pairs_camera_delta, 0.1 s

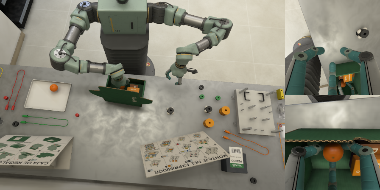R -147 -60 1178, -2 30 95, 78 60 -17, 45, tips 0 -29 146, 28 15 146, -27 16 146. L 197 -98 1073, -3 43 90, 27 87 -40, 44, tips 0 30 147, 26 -15 147, -26 -15 147. Base. Camera 1149, 2 -30 -95

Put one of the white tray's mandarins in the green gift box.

R: position x=+0 y=+1 z=+3 grip=-15 thumb thumb_x=+0 thumb_y=+9 thumb_z=-3 index index_x=-11 index_y=-6 index_z=-4 middle middle_x=+10 middle_y=-6 middle_z=-4 | L: position x=+0 y=+0 z=+0 grip=-1 thumb thumb_x=+0 thumb_y=+0 thumb_z=+0 index index_x=+0 index_y=+0 index_z=+0 middle middle_x=+0 middle_y=+0 middle_z=+0 | base forward=+0 left=+0 turn_left=+0.0
